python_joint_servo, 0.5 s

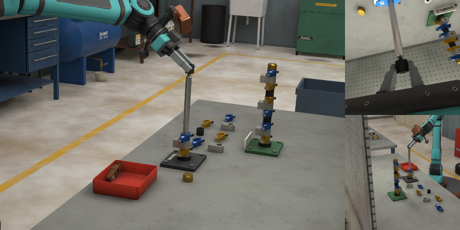R joints -69 -8 105 -47 57 70, 407 533 302, 73 22 -64, -29 96 0, 26. Camera 1331 -882 615, -55 79 -26, 81 58 5
arm.servo_j([-1.210, -0.134, 1.837, -0.813, 0.990, 1.222])
arm.gripper.move(0.026)

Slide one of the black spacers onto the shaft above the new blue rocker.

arm.servo_j([-1.209, -0.133, 1.861, -0.824, 0.972, 1.243])
arm.gripper.move(0.016)
